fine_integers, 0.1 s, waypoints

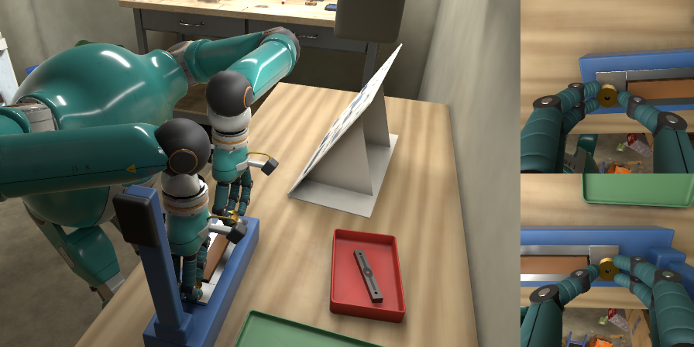R 529 -270 91, 0 0 -100, 33 -94 0, 16, tips 0 -18 145, 12 15 146, -12 15 146. L 479 -99 92, 0 0 -100, 18 -98 0, 20, tips 0 21 146, 12 -16 147, -12 -16 147. Base. Camera 850 -608 588, -44 71 -55, 85 53 2
52925,-27029,9143,-30967,-5276,14,1586,0,-1764,14489,1152,1518,14576,-1151,1546,14568,47934,-9863,9154,-31258,-2757,-40,2008,0,2104,14572,1152,-1604,14690,-1151,-1623,14679,0,0,0

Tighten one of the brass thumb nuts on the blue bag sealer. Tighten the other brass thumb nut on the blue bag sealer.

52970,-27130,9224,-30985,-5244,-6,175,0,276,13548,1152,97,13983,-1152,160,14039,47936,-9864,9054,-30659,6706,-57,149,0,-136,13654,1151,-388,14166,-1152,-358,14175,1,24,2
